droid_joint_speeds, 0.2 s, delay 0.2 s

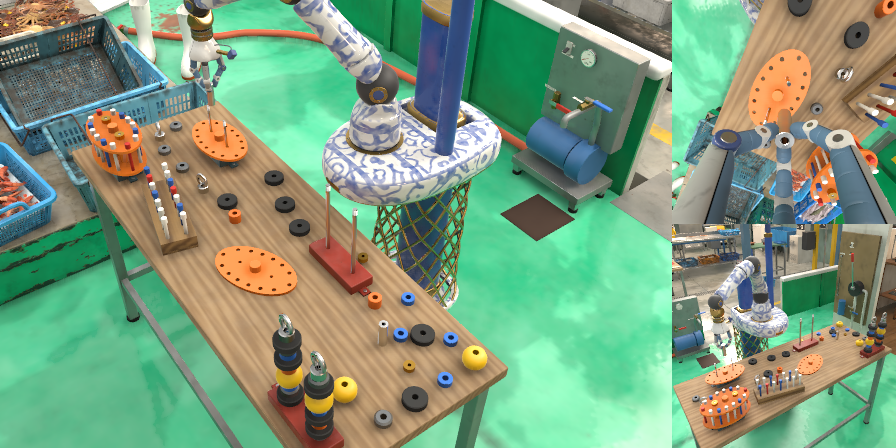R joints 35 34 -29 88 18 63 -69, 348 -412 253, 0 1 -100, 100 1 0, 15, tips 0 -15 146, 14 8 146, -13 8 146. Torso joints 579. Base. Camera 1091 1262 1326, -43 -61 -67, -82 58 1

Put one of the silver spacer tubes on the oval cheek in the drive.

[0.10, 0.23, -0.06, -0.24, 0.13, 0.05, -0.12, 1.00, 0.000, 0.000, 0.000, 0.000, 0.000, 0.000, 0.000, 0.000, 0.000, -0.009, 0.000, 0.000, 0.00]
